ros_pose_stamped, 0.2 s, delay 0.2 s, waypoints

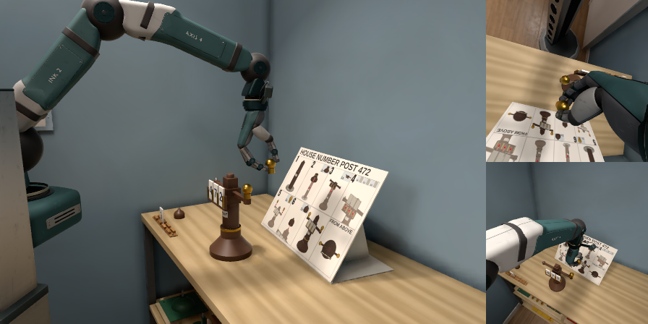R 299 -523 1098, 8 -61 -79, -10 79 -61, 17, tips 14 29 124, 24 61 126, 6 62 126. Base. Camera -612 -610 1278, 97 16 -19, 17 -99 0
pose: {position: {x: 0.2992, y: -0.5233, z: 1.0978}, orientation: {x: -0.058, y: 0.945, z: -0.322, w: 0.022}}
gripper: {position: 0.0172}
thumb: {thumb_x: 0.0143, thumb_y: 0.0293, thumb_z: 0.1244}
index: {index_x: 0.0237, index_y: 0.0613, index_z: 0.1259}
middle: {middle_x: 0.0063, middle_y: 0.0619, middle_z: 0.1255}
base: {forward: 0.0000, left: 0.0000, turn_left: 0.000}

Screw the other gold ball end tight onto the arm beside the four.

pose: {position: {x: 0.3680, y: -0.4230, z: 1.1059}, orientation: {x: -0.191, y: 0.928, z: -0.314, w: 0.066}}
gripper: {position: 0.0030}
thumb: {thumb_x: 0.0158, thumb_y: 0.0413, thumb_z: 0.1211}
index: {index_x: 0.0226, index_y: 0.0540, index_z: 0.1237}
middle: {middle_x: 0.0060, middle_y: 0.0564, middle_z: 0.1236}
base: {forward: 0.0001, left: 0.0000, turn_left: 0.000}
